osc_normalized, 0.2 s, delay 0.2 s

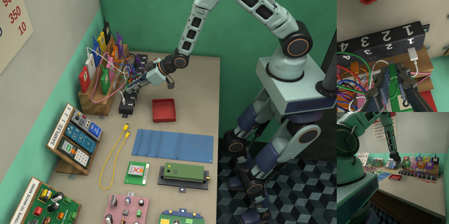R 638 -161 93, 73 -23 -64, 29 96 -1, 15. Base. Camera 676 949 1044, -13 -69 -71, -98 18 0

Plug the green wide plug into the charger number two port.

[0.000, 0.000, 0.000, 0.000, 0.000, 0.000, 1.00, 0.000, 0.000, 0.000]
